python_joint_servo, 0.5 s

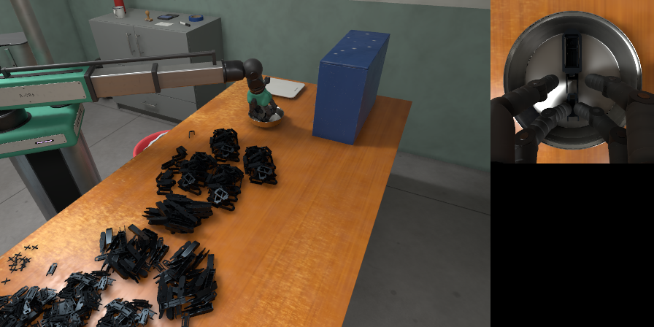R joints -82 188 203 18 -77 35, 105 927 41, -26 26 -93, 70 71 0, 27, tips 18 -21 147, 18 22 147, -18 9 147, -18 -9 147. Torso joints 689. Camera 1225 550 698, -77 20 -61, 28 96 -4
arm.servo_j([-1.434, 0.188, 0.203, 0.308, -1.345, 0.604])
arm.gripper.move(0.027)
arm.move_thumb(0.018, -0.021, 0.147)
arm.move_index(0.018, 0.022, 0.147)
arm.move_middle(-0.018, 0.009, 0.147)
arm.move_ring(-0.018, -0.009, 0.147)
torso.move(0.689)

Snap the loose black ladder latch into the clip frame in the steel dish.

arm.servo_j([-1.429, 0.187, 0.202, 0.317, -1.347, 0.600])
arm.gripper.move(0.028)
arm.move_index(0.018, 0.022, 0.146)
arm.move_middle(-0.018, 0.003, 0.144)
arm.move_ring(-0.018, -0.003, 0.144)
torso.move(0.690)
